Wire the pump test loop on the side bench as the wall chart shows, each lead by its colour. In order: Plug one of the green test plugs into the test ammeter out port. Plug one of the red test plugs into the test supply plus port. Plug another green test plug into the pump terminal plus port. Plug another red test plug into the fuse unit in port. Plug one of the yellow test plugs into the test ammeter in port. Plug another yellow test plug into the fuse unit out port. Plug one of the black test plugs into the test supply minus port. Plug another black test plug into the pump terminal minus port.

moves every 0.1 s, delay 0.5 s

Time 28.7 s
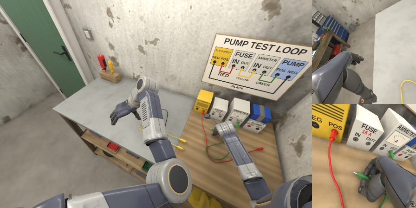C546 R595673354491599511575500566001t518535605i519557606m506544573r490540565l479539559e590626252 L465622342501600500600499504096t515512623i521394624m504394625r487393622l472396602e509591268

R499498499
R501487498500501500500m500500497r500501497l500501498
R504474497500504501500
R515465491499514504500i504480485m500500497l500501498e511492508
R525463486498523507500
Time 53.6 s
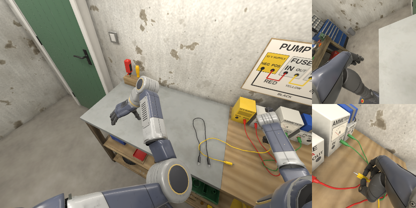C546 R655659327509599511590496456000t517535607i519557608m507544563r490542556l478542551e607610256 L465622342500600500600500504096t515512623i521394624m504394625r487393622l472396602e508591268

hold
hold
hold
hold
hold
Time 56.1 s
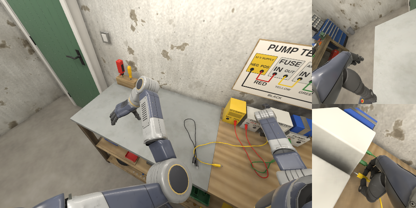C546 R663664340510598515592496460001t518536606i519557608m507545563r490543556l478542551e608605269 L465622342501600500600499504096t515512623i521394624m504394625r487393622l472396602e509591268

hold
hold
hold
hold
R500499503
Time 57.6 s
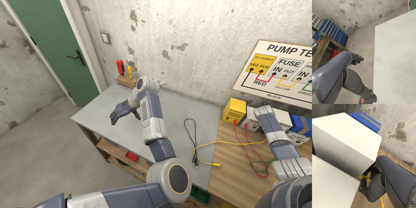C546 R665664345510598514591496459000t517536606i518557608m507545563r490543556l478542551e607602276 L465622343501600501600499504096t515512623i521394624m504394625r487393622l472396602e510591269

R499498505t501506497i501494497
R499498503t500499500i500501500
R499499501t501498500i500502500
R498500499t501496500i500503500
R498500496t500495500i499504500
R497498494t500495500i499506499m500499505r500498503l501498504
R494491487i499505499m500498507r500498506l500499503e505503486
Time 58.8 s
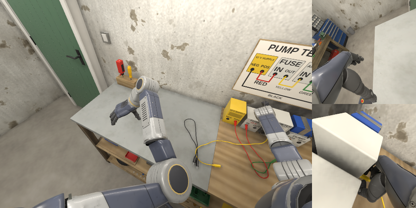C546 R664663343510598515592496460010t517530606i518564608m507545566r490542558l478541553e608604270 L465622342501600500600499504096t515512623i521394624m504394625r487393622l472396602e509591268

R473489451500521501500r500500502e489514479
R475499456500526501500l501500501
R482504468499522502500
R488504480499516502500r500499501
R492504485499513501500l500499501
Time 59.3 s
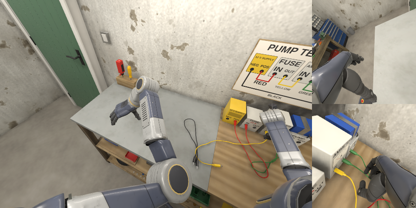C546 R654650323512598515588497453010t518529607i517565608m507543574r490541563l478540558e608611250 L465622342501600500600499504096t515512623i521394624m504394625r487393622l472396602e509590269

R492505486500511501500r500499501
R491503490501510501500e516486494
R490505485500512501500e542458486
R488509472499519502500e545447484
R484512465499525503500e530459487
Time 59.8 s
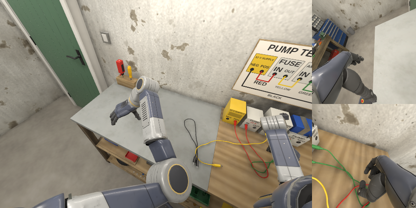C546 R645650306514598510566498425010t518529607i517565608m507543574r490541565l479540559e602617247 L465622342501600500600499504096t515512623i521394624m504394625r487393622l472396602e509591269

R484509470499522503500e515477492
R488506479500516502500e506489494
R493503489500509501500e502495497
R497501496e501498501
hold
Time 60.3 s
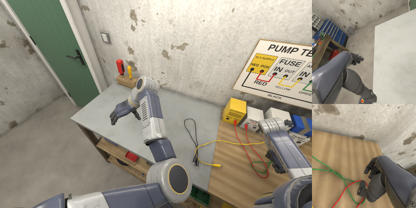C546 R639654296515599507543500410010t518529607i517565608m507543574r490540566l478539560e616601240 L465622342501600500600499504096t515512623i521394624m504394625r487393622l472396602e509591269

hold
hold
B502506500
B505518500
B509531499
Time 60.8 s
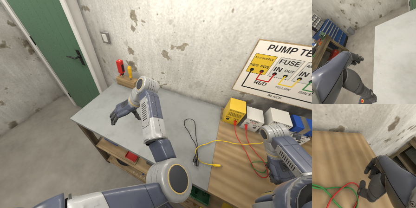C546 R635657289514599503524500403010t518529607i517565608m507543574r490540566l478539560e618598239 L465622343501600500600499504096t515512623i521394624m504394625r487393622l472396602e509591269

B512541499
B515550499
B517557499
B518560499
B518560499
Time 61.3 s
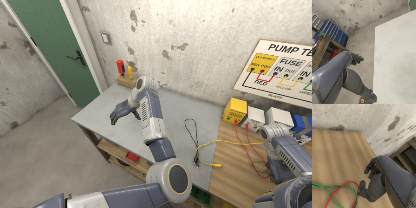C546 R634658289513599503524500403010t518529607i517565608m507543574r490540566l478539560e613598240 L464622343500600501600500504096t515512623i521394624m504394625r487393622l472396602e504591270

B517557499
B515553499
B513546499
B511536499
B507524499
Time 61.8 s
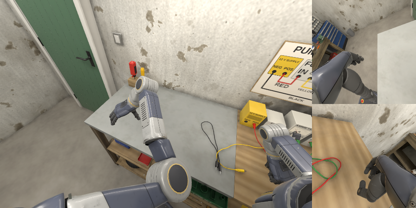C546 R635657289514599503524500403010t518529607i517565608m507543574r490540566l478539560e618598239 L465622343501600500600499504096t515512623i521394624m504394625r487393622l472396602e509591269

B503512500
hold
hold
hold
hold
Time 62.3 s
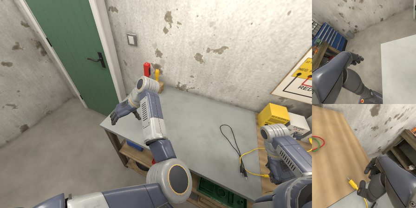C546 R636657288514599503524500403010t518529607i517565608m507543574r490540566l478539560e620598238 L466622342501600500600499504096t515512623i521394624m504394625r487393622l472396602e511590268

hold
hold
hold
hold
hold
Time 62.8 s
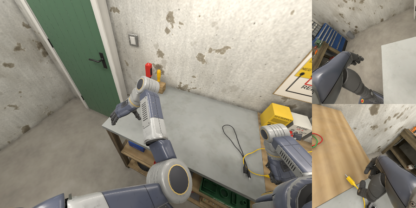C546 R635658289513599503524500403010t518529607i517565608m507543574r490540566l478539560e617598239 L465622343500600501600500504096t515512623i521394624m504394625r487393622l472396602e508591269

R503508501t500499500i500501500
R506517503
R508524504
R509527504
R507525502e497505509
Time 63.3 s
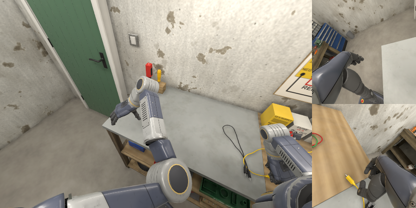C546 R635657289514599503524500403010t518529607i517565608m507543574r490540566l478539560e618598239 L465622342501600500600499504096t515512623i521394624m504394625r487393622l472396602e509591269

R505518501501500500500e498503507
R502509500e499502504
hold
hold
Rt500504500i500496500
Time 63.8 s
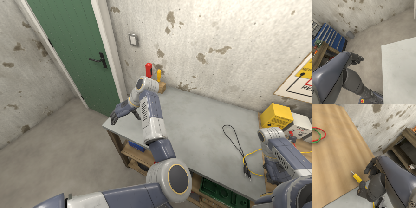C546 R639669291513599503524499403011t518529607i517566608m507543574r490540566l478539560e616601243 L465622342501600500600499504096t515512623i521394624m504394625r487393622l472396602e509591269

Rt500505500i501495500
Ri501495500
Ri501495500
Rt500499500i500499500
Rt501506496i501492495m500500499r500500499l501501499
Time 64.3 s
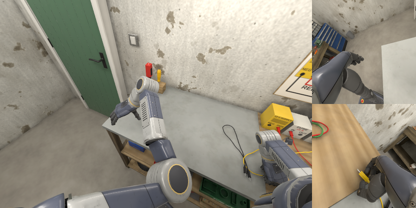C546 R640673291513599503524500403011t518529606i518566608m507543574r490540566l478539560e616602243 L465622342501600500600499504096t515512623i521394624m504394625r487393622l472396602e509591269

Rt502515491i503485490m500500497r500500497l501500497
Rt502521487i504480487l501500497
Ri504483490m500500497r500500497l501500497
Rt503521488i504481489m500500497r500500497l501500497
Rt503521487m500500497
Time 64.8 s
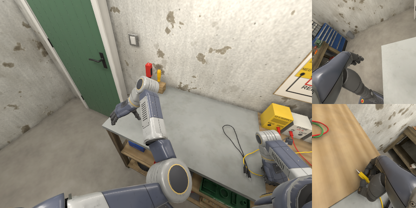C546 R640673291513599504524500403004t518533606i518559607m507543574r490540566l479539560e616602243 L465622342501600500600499504096t515512623i521394624m504394625r487393622l472396602e509591269

Ri504480487m500500497r500500497l500500498
Rt503521486m500500497r500501497l500500498
R499499499
R499491500i504480486m500500497r500501498l500501498
R500479502500498500500
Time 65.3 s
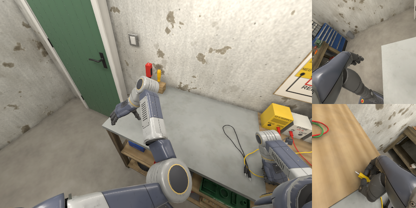C546 R640672291514599504524500403000t518536605i519557607m507543569r490540561l479539555e616602243 L465622342501600500600499504096t515512623i521394624m504394625r487393622l472396602e509591269

R500468512502492500500
R500461524505484500500m500501499r500501499l500501499e511481502
R500465535507478501500e512479506
R500475542508474502500e510481509
R501487545508472503500m500501499r499501499l500501499e506486512
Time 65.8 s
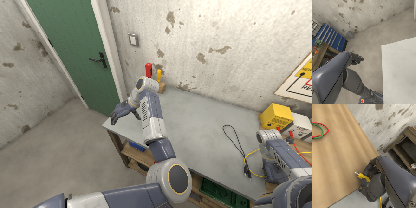C546 R640670291513599504524500403000t517536606i519557607m507543565r490541558l479540552e616601243 L465622342500600500600499504096t515512623i521394624m504394625r487393622l472396602e509591269

R502496545507472505500e504490513
R502505544505472507500e502494516
R502510542504474507500e500497518
R502510534503479506500e498499516
R502509524502484504500e498500513
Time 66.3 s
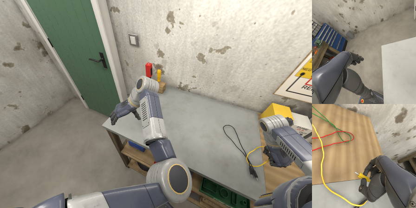C546 R641654312505598520561513422000t517536606i519557607m507545563r490542557l478541551e622591246 L465622343501600500600499504096t515512623i521394624m504394625r487393622l472396602e509590269

R501505512501491502500
R499501503
R499499499501500500500
hold
hold
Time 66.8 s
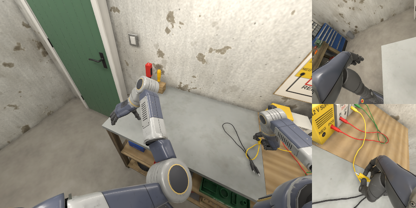C546 R641658332484596523586525456000t517536606i519557607m507545563r490542556l478542551e622589255 L465622342501600500600499504096t515512623i521394624m504394625r487393622l472396602e509591268

B499496500
B496487500
B493477500
B490467500
B488459500
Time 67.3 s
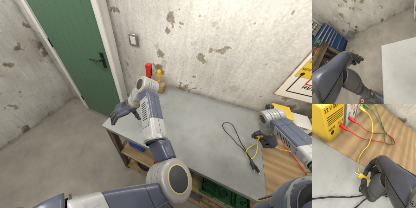C546 R641659333483596524587526458000t517536606i519557607m507545563r490542556l478542551e622589255 L465622342501600500600499504096t515512623i521394624m504394625r487393622l472396602e509591268

B485452500
B484448500
B484445500
B484445500
B484447500
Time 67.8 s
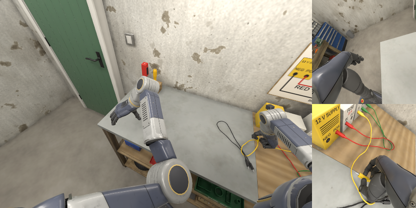C546 R642659333483596524587526458000t517536606i519557607m507545563r490542556l478542551e623589255 L466622342501600500600499504096t515512623i521394624m504394625r487393622l472396602e510590268

B485452500
B487458500
B490466500
B493475500
B495485500
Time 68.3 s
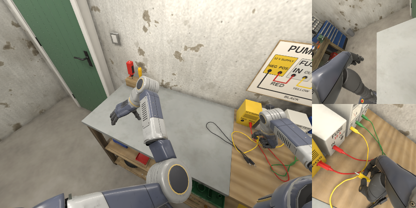C546 R641659333483596524587526458000t517536606i519557607m507545563r490542556l478542551e618589256 L465622342500600500600500504096t515512623i521394624m504394625r487393622l472396602e506591269

hold
hold
hold
hold
Rt505521486r500501500
